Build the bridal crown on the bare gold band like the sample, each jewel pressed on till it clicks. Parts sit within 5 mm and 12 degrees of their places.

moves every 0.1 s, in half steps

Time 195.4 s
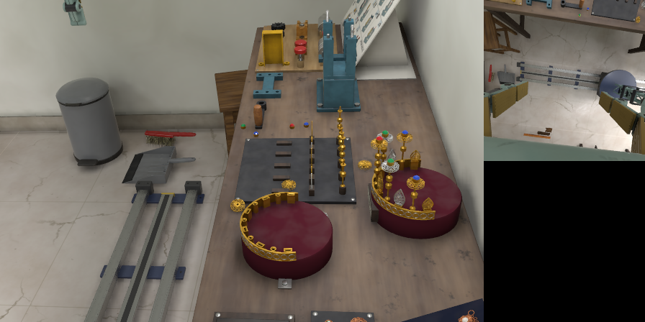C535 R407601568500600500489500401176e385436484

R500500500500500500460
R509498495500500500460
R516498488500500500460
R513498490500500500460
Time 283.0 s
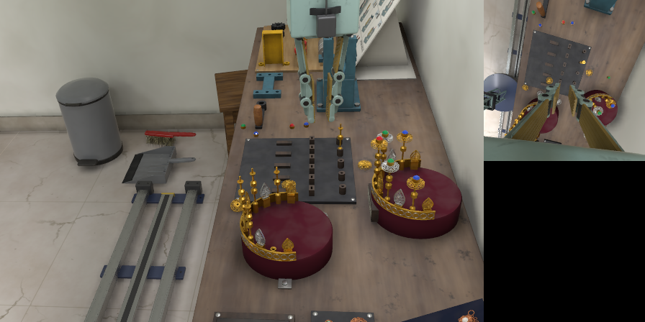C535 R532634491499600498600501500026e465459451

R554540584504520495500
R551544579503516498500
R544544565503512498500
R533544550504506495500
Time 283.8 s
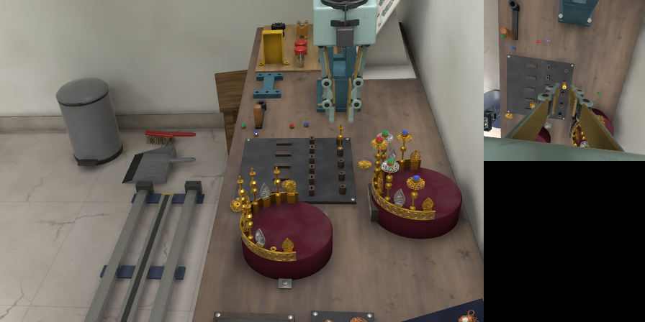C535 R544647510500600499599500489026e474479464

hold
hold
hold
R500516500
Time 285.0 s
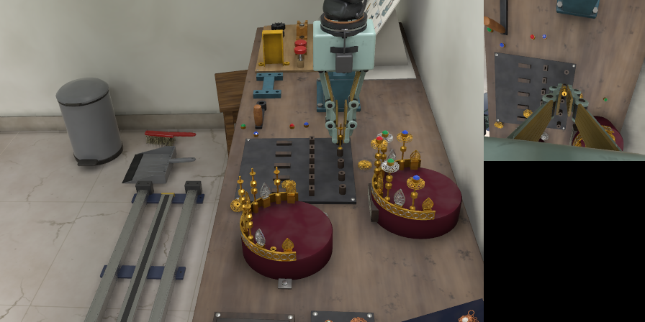C535 R544660510500600500599500489011e478488466

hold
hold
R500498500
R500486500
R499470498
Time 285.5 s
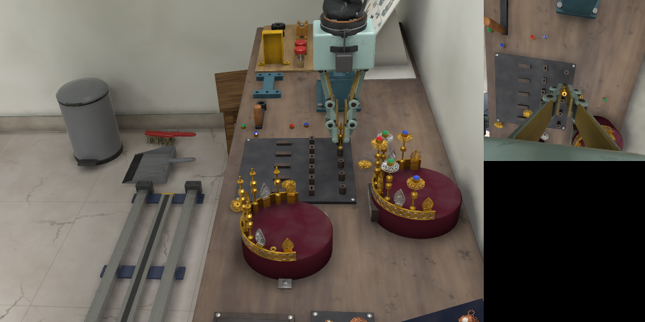C535 R544659510500600500599500489010e478487466

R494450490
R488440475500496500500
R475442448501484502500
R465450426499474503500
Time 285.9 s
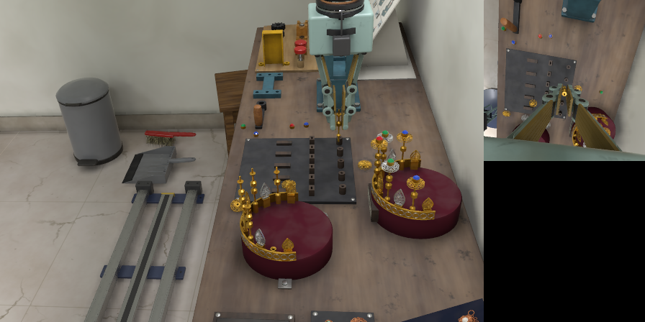C535 R541648504501600501600499495012e473476461

R457460412499466503500
R455466408497460502500
R456472405497454502500
R456478405496450505500
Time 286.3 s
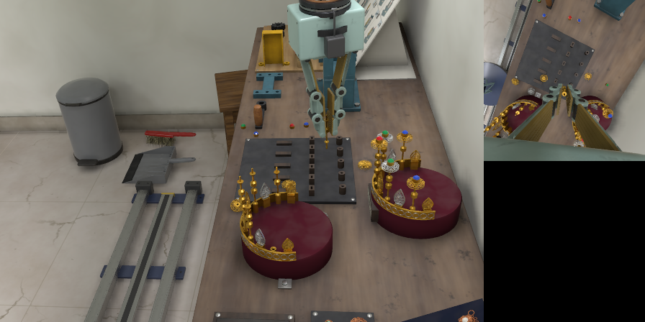C535 R532640485502600502597497524010e468461448

R454482402496448505500
R454484402495448503500
R453486405497448502500
R453492405497446502500
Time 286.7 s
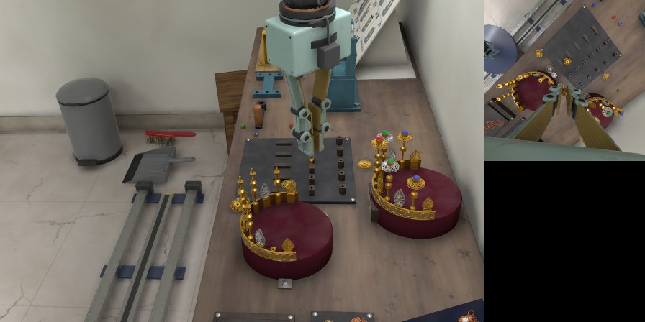C535 R522636464502600502581498559010e465451437

R454496402497448502500
R454498402495450503500
R454502402495454503500
R456506405497460502500
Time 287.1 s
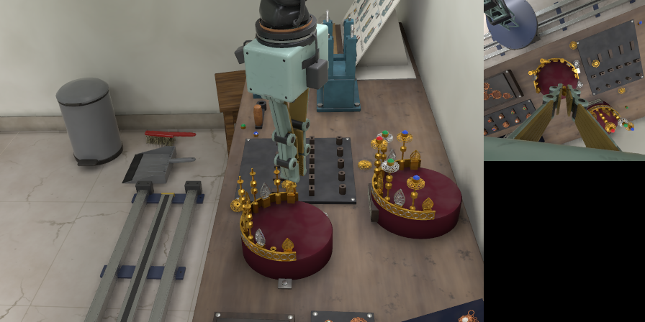C535 R512636444501600501554498584010e463445425

R458514409497466504500
R460522417497472504500
R471530436497482502500
R477530455
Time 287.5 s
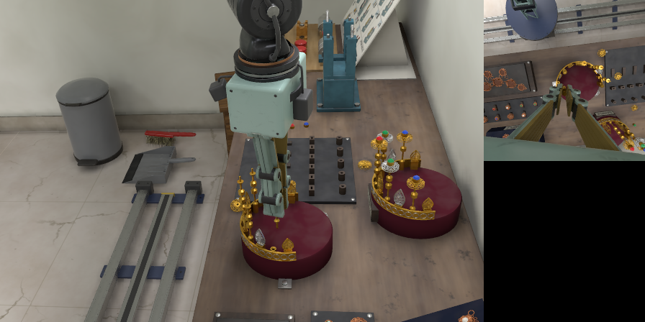C535 R504640426501600502535498594010e465444415

R487528477
R495522491
R501512497
hold
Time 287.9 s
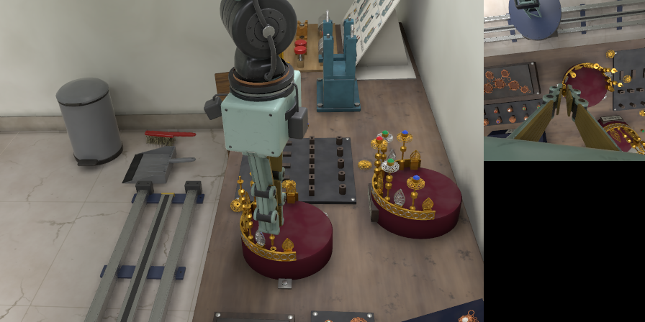C535 R502644423500600500535500594010e468447414

R500500500
hold
hold
R500506500
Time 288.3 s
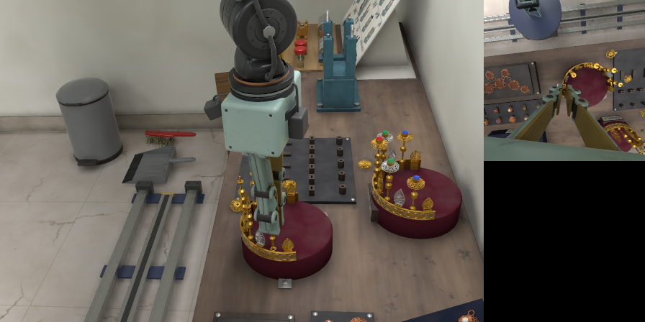C535 R502644423500600500535500594010e468447414

R500514500
R500518500
R500516500
R500514500
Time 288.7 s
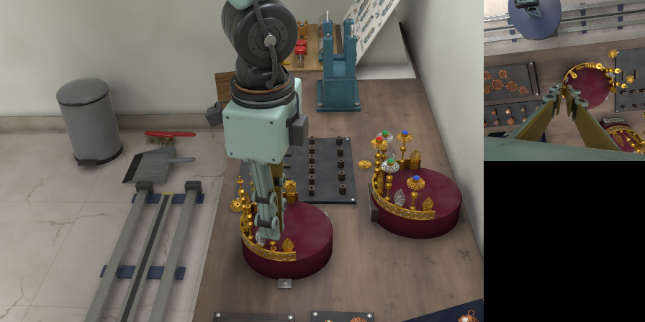C535 R502647423500600500535500594010e471449415

R500516500
R500514500
R500512500
R500506500
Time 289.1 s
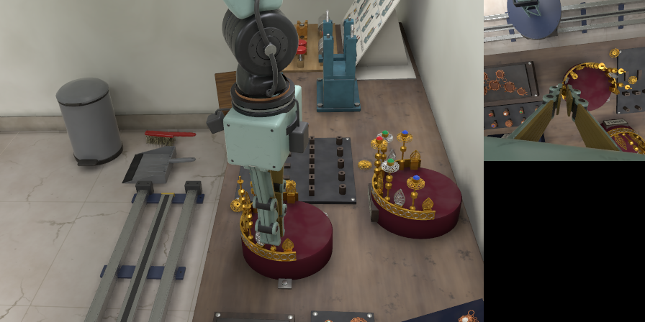C535 R502650423500600500535500594010e473452415

hold
hold
R500504500500498500515
hold
R500504500500500500500
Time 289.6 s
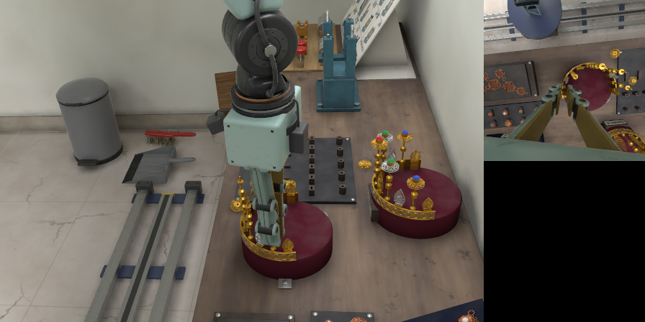C535 R502651423500600500534500594019e473452415

hold
hold
R500498500
R500492500
R500478500
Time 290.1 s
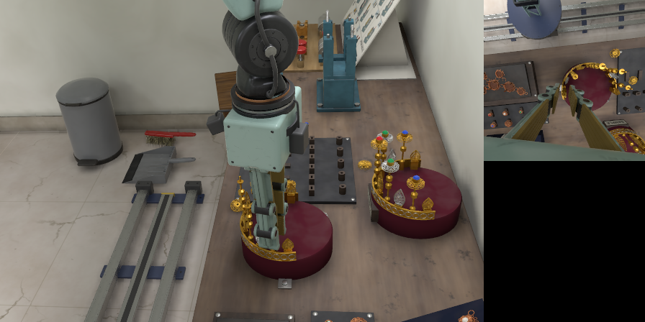C535 R502650423500600500535500594026e473451415

R500464500
R500456500
R497448504500502500517
R496438509500504500500
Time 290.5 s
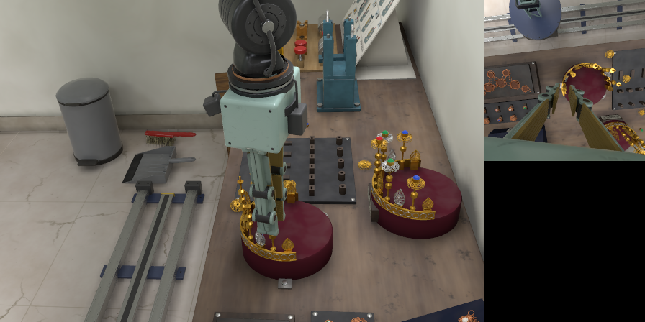C535 R502641423501600500535499594026e466444414

R491430528500514500500
R481430556499530503500
R471444583499544503500
R467464597501554502500
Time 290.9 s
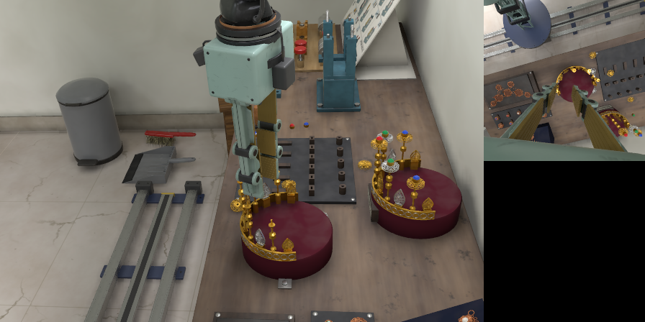C535 R498627434501600500553500585043e452434418

R466488599501558502500
R467510597501560502500
R467532592503564501500
R469554584503566501500
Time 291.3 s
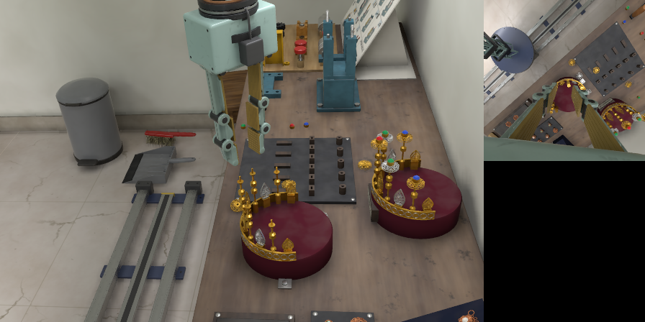C535 R491628454501600498585500553043e447435433

R473574575504566503500
R480590562505564502500
R484598546504558500500
R487600530504548500500
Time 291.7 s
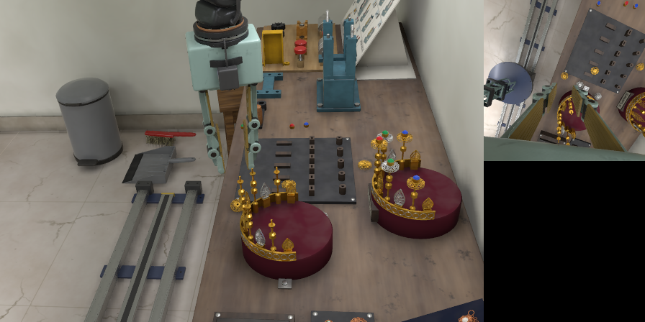C535 R487645467500600499600500509043e455448448

R493596520504536500500
R496578509502522499500
R497560504502512499500
R499538503
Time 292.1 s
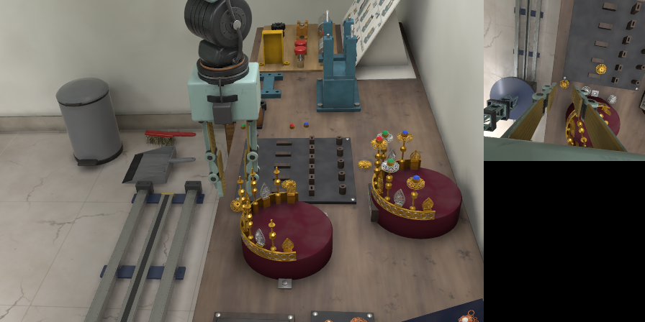C535 R486662470500600499599500490043e465462457

R500522500
hold
hold
R501500502
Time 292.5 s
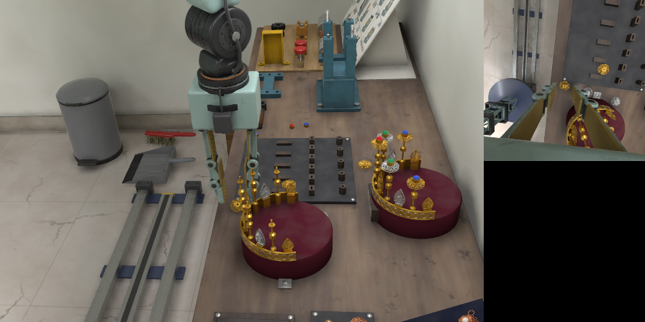C535 R486665470500600500599500489043e466464457

hold
hold
R499512498
R499524498
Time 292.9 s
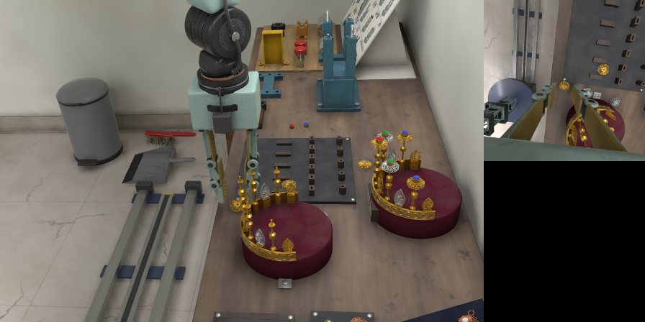C535 R486666470500600500599500489043e467465458

R500528500
R500524500
R500518500
R501514502
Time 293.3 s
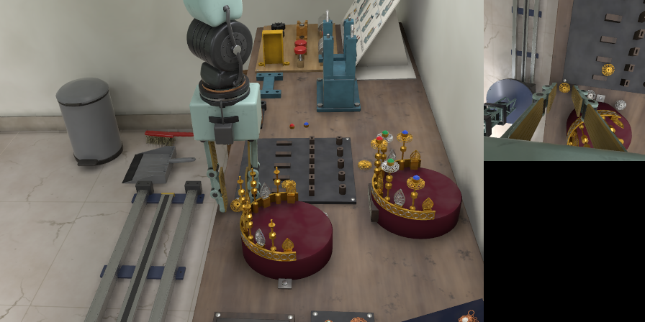C535 R486671470500600500599500489043e470470460

R500506500
hold
hold
R500500500500500500460
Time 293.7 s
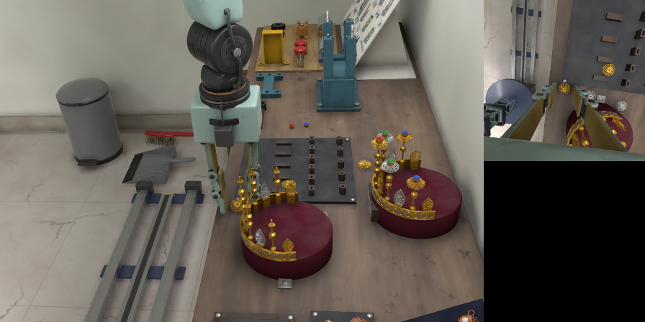C535 R486672470500600500599500489043e470471460

R500500500500500500460
R500500500500500500460
R500500500500500500465
hold
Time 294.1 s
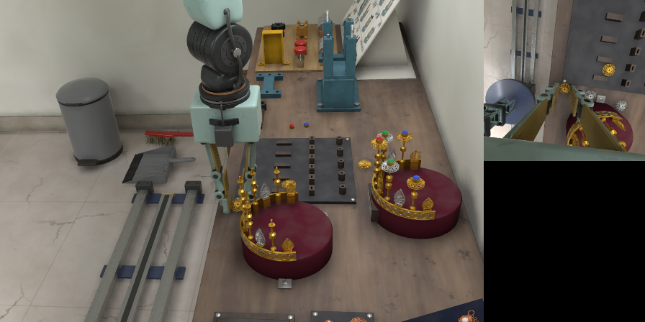C535 R486672470500600500599500489028e470471460

hold
R500498500
R500486500
R500468500
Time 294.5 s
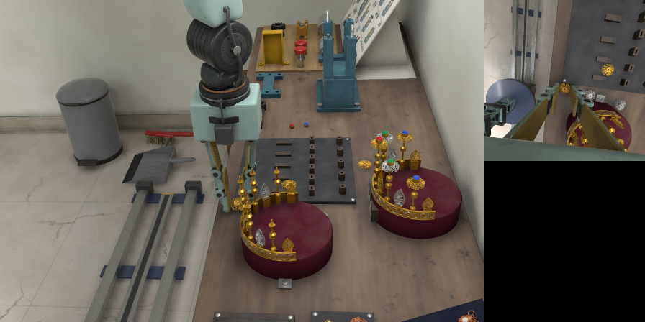C535 R486670470500600500599500489028e469470459

R501438497
R502414495496498500500
R502400487491496500500
R507398480488494502500
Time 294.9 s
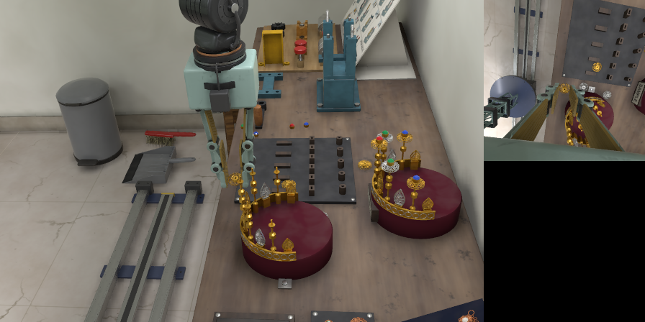C535 R486651468501600497600498491028e460455454

R512400468488492502500
R515404457485492502500
R520414443484492500500
R525426431482492501500
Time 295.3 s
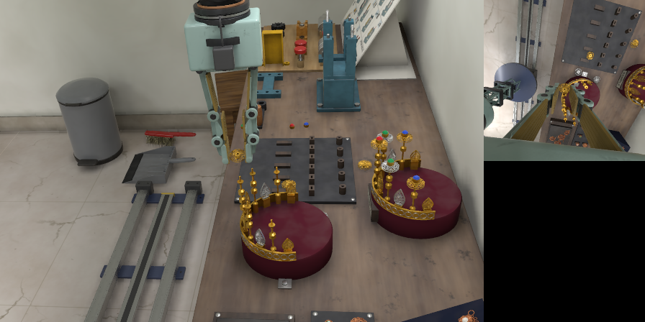C535 R490631458501599489600499498028e449441443

R532444418482492501500
R535460407482492501500
R536486401482492501500
R535506400484494500500
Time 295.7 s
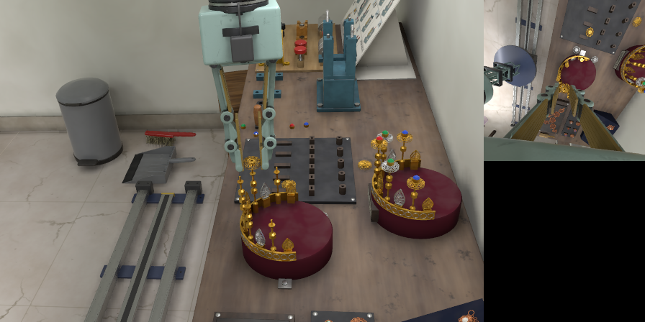C535 R497625439501598480600500503028e448436433

R532530411486494499500
R526542423488496500500
R518550446490496499500
R511548466
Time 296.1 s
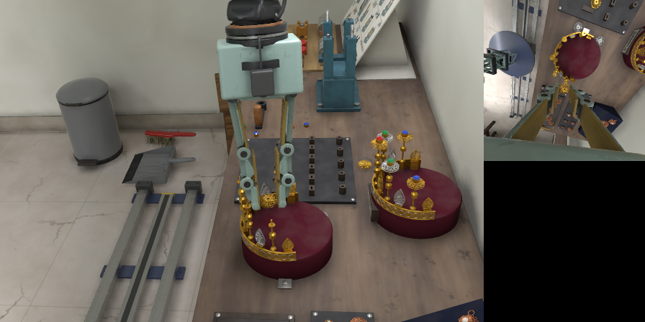C535 R502634424500597474600501506028e458442428

R505538484
R503524494
R502512499
hold
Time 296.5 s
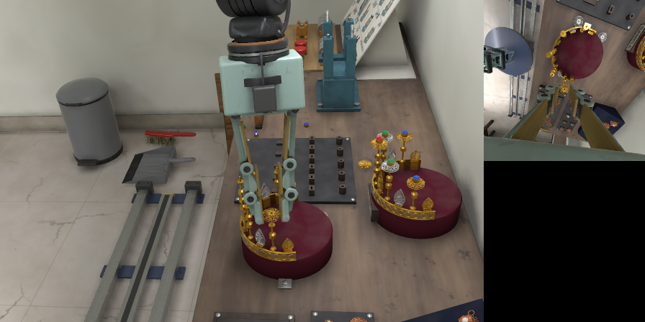C535 R502638423501596473600501507028e463446430

hold
hold
R500506500
R500514500
R500518500
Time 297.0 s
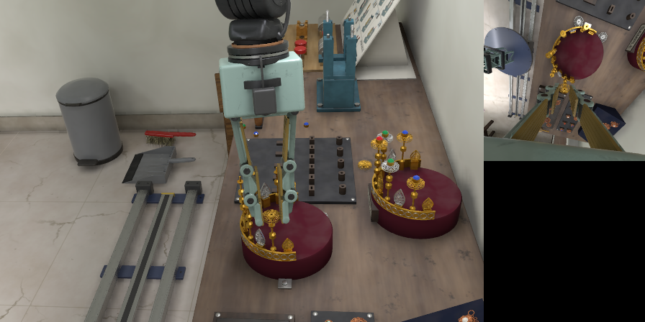C535 R502639423501596473600500506028e464447430

R500516500
R498514501
R500512500
R500506500
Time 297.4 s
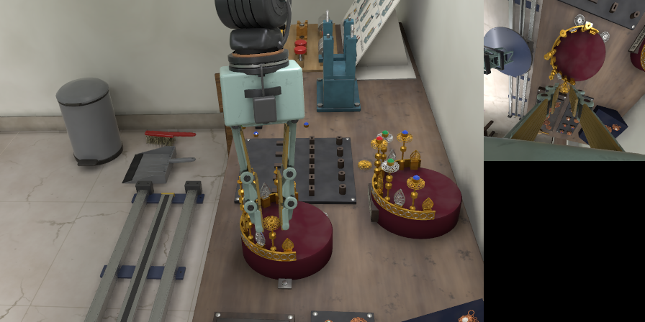C535 R502643423501596473600500506028e466450431

R500502500
hold
hold
R500502500500500500514
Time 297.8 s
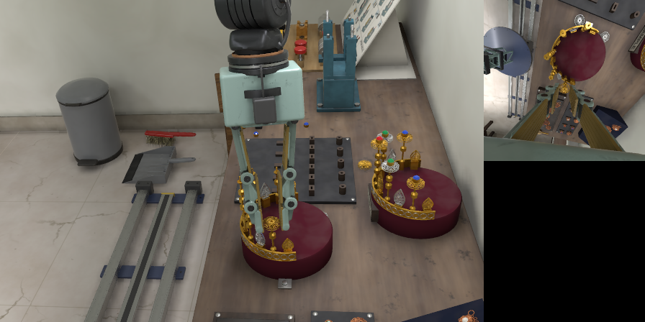C535 R502643423501596473600500507028e466450431

hold
hold
hold
R500492500
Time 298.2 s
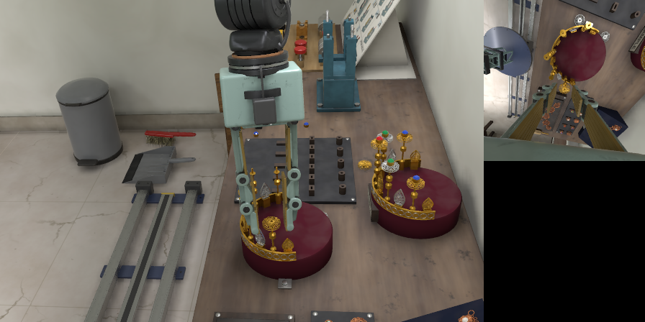C535 R502643423501596473600500507042e466450431

R500478500
R499456507497500499500
R499434523495498498500
R497430548487496498500
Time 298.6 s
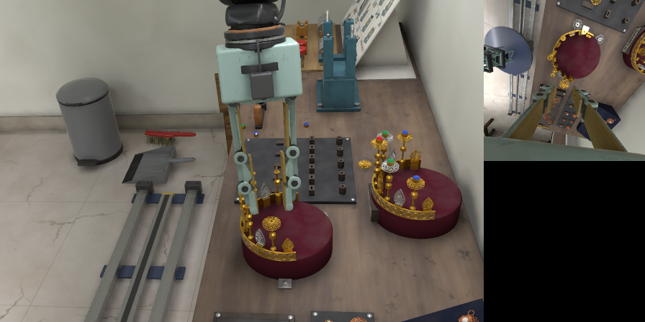C535 R502632426503596471600499508042e459444431

R493440573481492495500
R496462594475490493500
R493482602472490495500
R494504604469490494500
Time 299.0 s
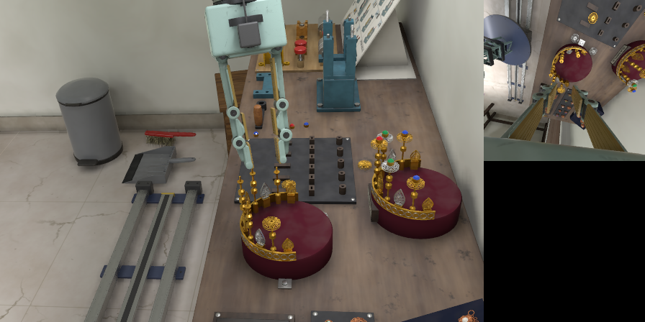C535 R501625446509589455599497515042e449443448

R494522604468488493500
R494538600468488493500
R497556589469488494500
R498570577471488493500
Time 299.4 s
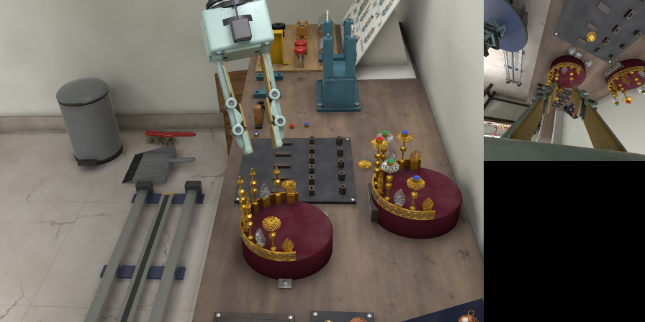C535 R500633466517576437597498523042e448461476

R499582560474490494500
R500590546476490495500
R502596529479492496500
R502592515484492495500
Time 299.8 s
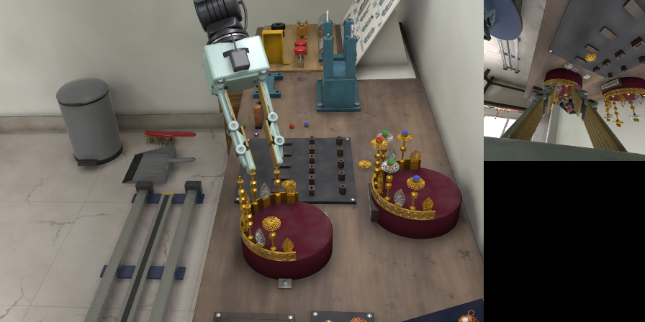C535 R500652474522563426596500528042e450488497

R504580503489494497500
R503562496
R502540495
R500524496
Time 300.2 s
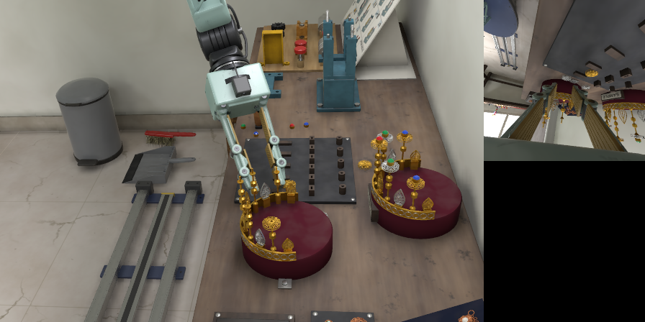C535 R501663474524560423595500530042e453503504

R501512497
hold
hold
R499502498
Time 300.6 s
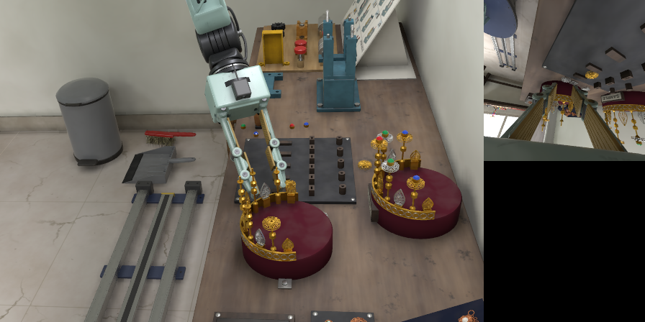C535 R501664474524560424595500530042e453503504

R502512492
R506522485
R506526483
R505524484
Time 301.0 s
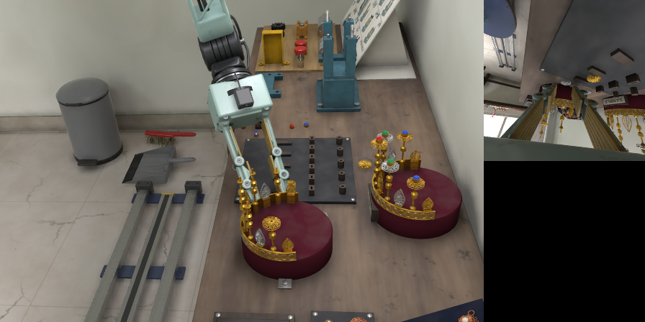C535 R502669471524560424595500530042e455506504

R504518486
R501514490
R493506492
R487502493
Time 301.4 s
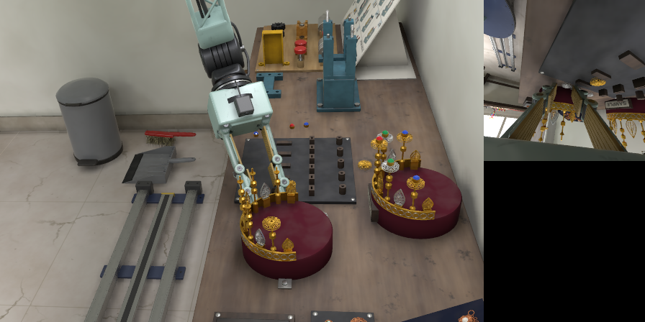C535 R501671469524560424595500530042e457508504

R484500495
R483500494
R481500495
R481500495
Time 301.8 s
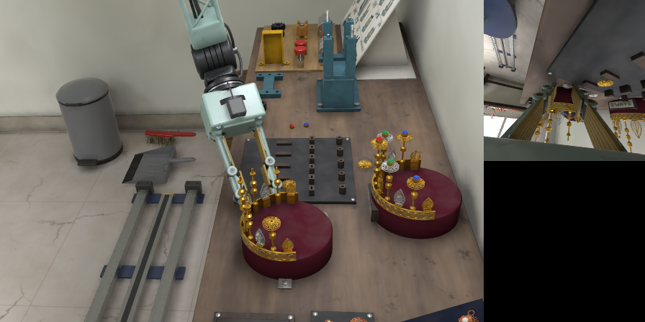C535 R497671467525561424595500531042e455507504

R484500495498500501500
R486500496
R494496501
R499492507
